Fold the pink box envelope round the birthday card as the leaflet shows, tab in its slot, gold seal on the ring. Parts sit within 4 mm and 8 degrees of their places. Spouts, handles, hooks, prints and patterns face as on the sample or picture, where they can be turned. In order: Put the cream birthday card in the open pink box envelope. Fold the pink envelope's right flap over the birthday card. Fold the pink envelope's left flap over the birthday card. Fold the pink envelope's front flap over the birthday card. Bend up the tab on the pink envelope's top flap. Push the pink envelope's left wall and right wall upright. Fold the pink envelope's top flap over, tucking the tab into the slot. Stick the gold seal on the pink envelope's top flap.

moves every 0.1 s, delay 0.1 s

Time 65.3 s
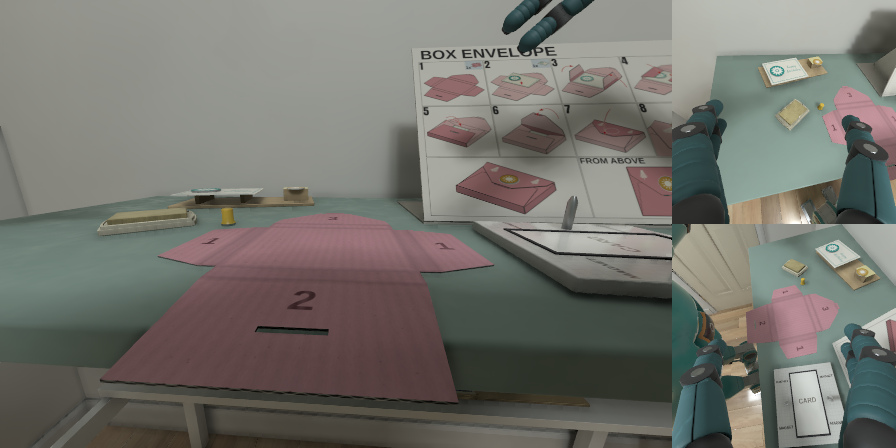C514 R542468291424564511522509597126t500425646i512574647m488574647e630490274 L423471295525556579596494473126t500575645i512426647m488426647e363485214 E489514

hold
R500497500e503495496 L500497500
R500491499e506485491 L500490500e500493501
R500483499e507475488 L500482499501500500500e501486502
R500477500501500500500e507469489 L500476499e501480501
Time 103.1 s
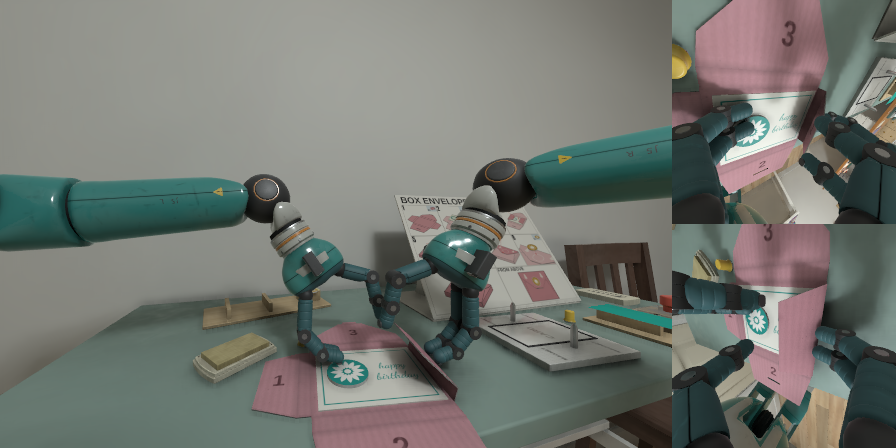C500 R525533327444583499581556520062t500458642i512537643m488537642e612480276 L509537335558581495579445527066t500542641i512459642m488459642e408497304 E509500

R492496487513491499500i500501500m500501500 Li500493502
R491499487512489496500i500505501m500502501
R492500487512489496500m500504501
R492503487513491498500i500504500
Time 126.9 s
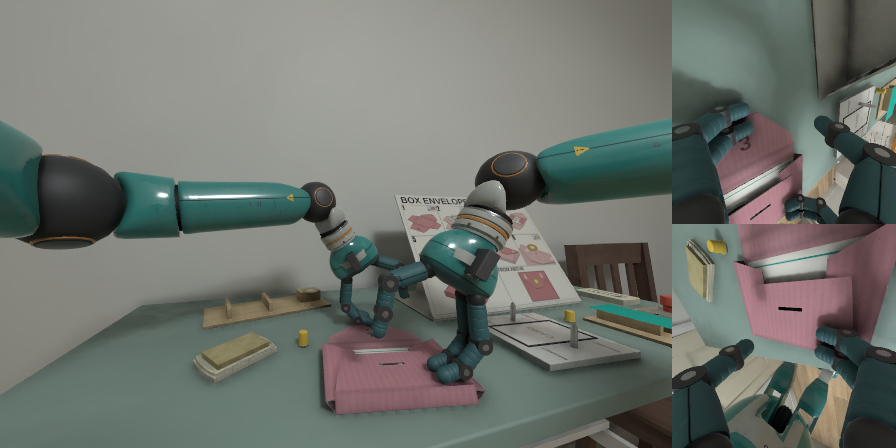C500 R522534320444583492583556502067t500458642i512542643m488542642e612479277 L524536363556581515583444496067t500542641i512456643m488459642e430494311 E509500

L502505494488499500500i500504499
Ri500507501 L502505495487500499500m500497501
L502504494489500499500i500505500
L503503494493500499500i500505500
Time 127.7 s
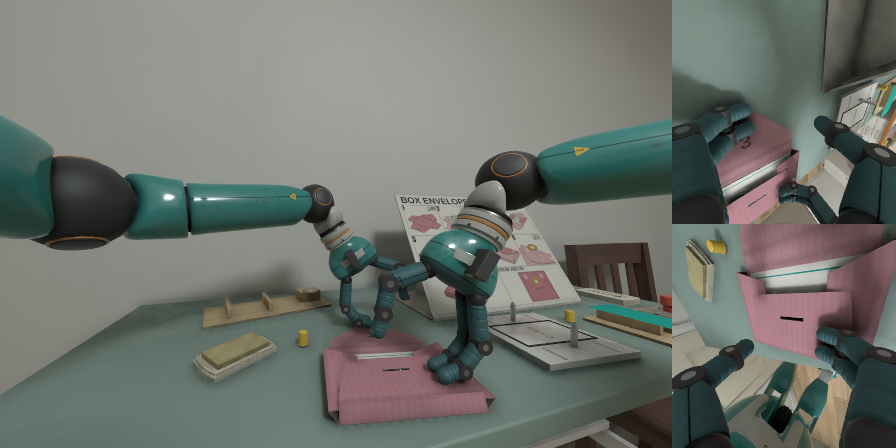C500 R522534320444583492583556501067t500458642i512542643m488542643e612479277 L524537361556583502582444505065t500542641i512458642m488460642e434494312 E509500

Rm500506501
Li500505500
R500506501500499501500i500505501 Li500506500
R500504499501494498500 L502501499
R499502497501489494500m500506501 L502498503
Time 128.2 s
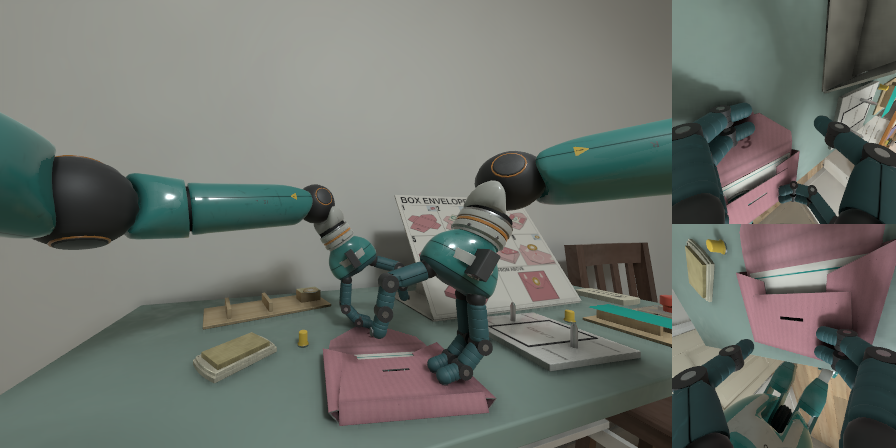C500 R522534320445583491583555503067t500458642i512542643m488541643e611479277 L524537361556583501583444506065t500542641i512458642m488460642e435494312 E509500

R498502496502487491500i500505501 L502494507
R498503495503487489500i500504501 L499491509i500500499m500498500
R499503495503487488500m500504500 L497492506500499500500i500497500m500502499
R499503494504487487500i500502500m500503500 L495495504i500496500m500503499
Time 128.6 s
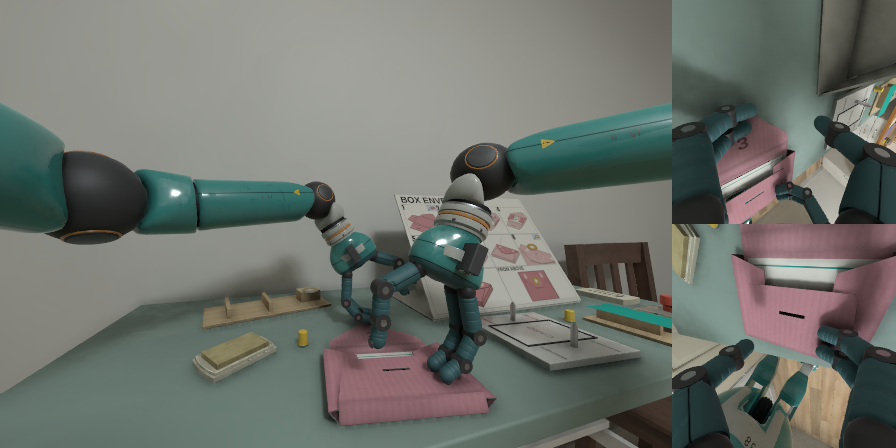C500 R521534317460590485588542521069t500458642i512544644m488544644e603475283 L524534364557582500582444506065t500542641i512463642m488456643e437492312 E509500

R499504494505487487500i500501500m500501500e483487511 L492496505500499500500
R499505494505487488500m500498500e483488510 L490495507499498500500
R500504494505487488500i500499500m500496499 L489495507499498500500
R500504494505487489500m500496499 L489494506500498500500
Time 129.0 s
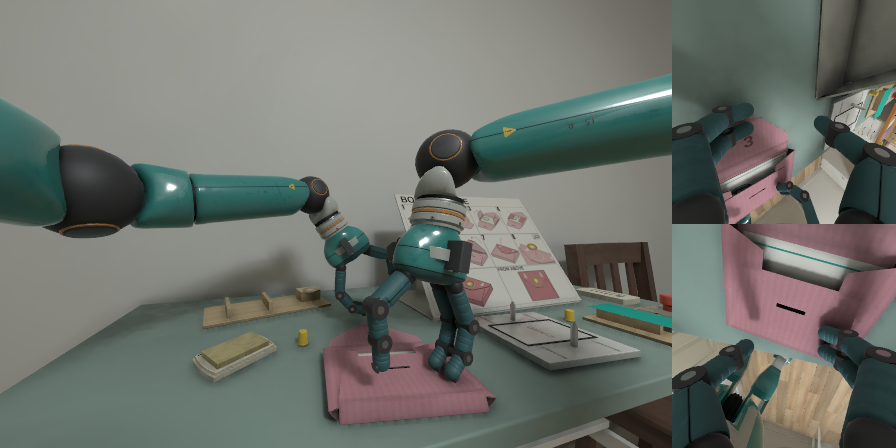C500 R521536315481597486588523541070t500458642i512545644m488545644e596470287 L520532366557582501582444509065t500542641i512460642m488459642e435490312 E509500

R500505494506487489500i500498499 L491496505
R501505495507488489500 L493497504
R500505496507491489500i500498499
R500505499508495489500i500498500
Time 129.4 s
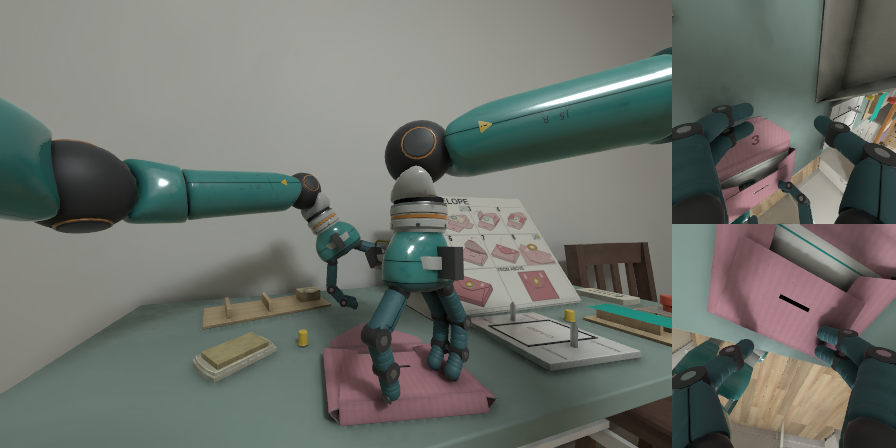C500 R522538313501600494582503558067t500458642i512543643m488542643e590467290 L517530368556582502582444510065t500542641i512460642m488459642e433489312 E509500

R499505500508497490500
R499505501507499491500
R500504503504500494500i500499500
R499502505
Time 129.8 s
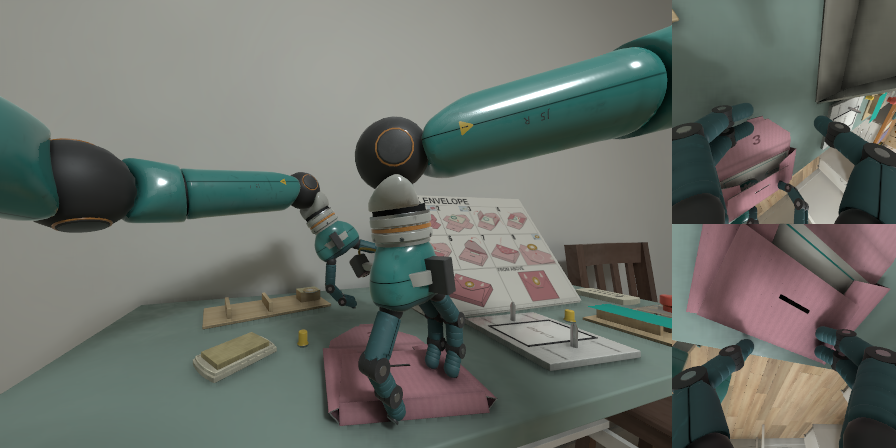C500 R522540313515599505578484560066t500458642i512541643m488542643e583465292 L517530368556582502582444510065t500542641i512460642m488459642e433489312 E509500

R500501508
R499501509
R499501510
R499501510
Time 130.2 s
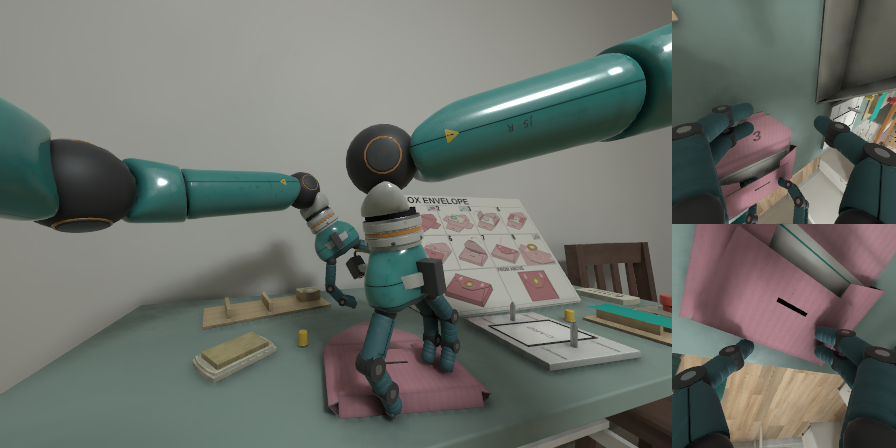C500 R522540316516599506578484560066t500458642i512541643m488542643e582466293 L517530368556583502582444510065t500542641i512460642m488459642e433489312 E509500

R499500508
R499501505
R500503503i500501501
R500505501
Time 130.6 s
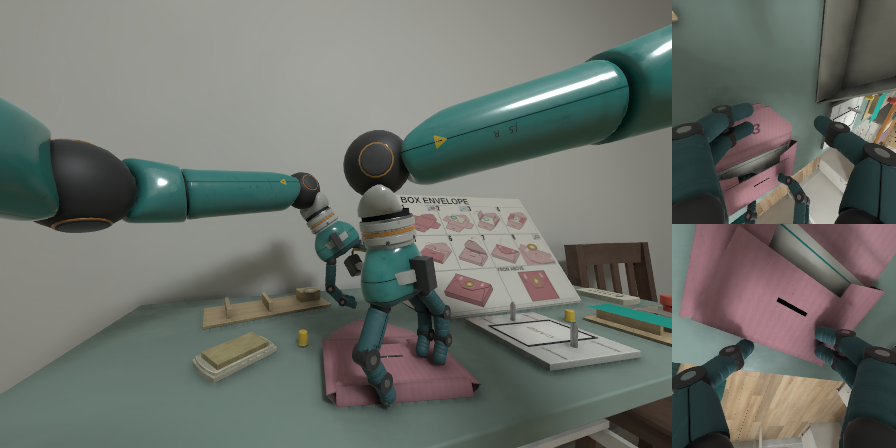C500 R521540319516599506578484560066t500458642i512541643m488542643e581466293 L517530368556583502582444510065t500542641i512460642m488459642e433489312 E509500

R500505500
hold
Rt500499500
hold
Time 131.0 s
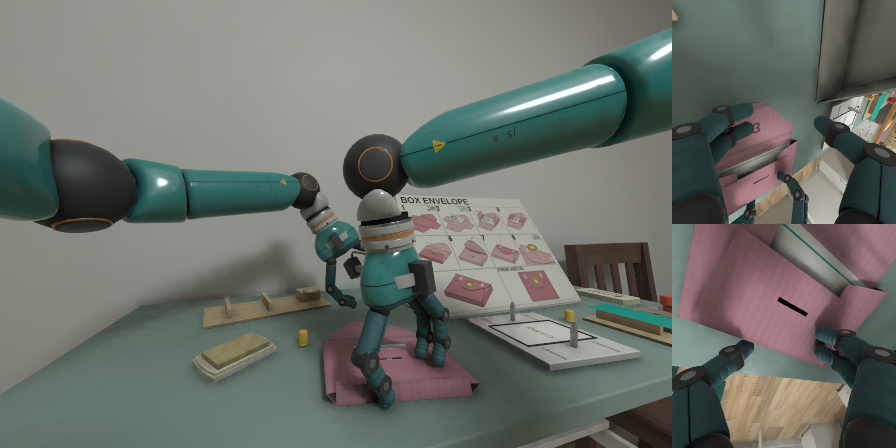C500 R521541319516599506578484560066t500458642i512541643m488542643e581467293 L517530368556582502582444510065t500542641i512460642m488459642e433490312 E509500

L500500501
hold
L502502501
L513512501
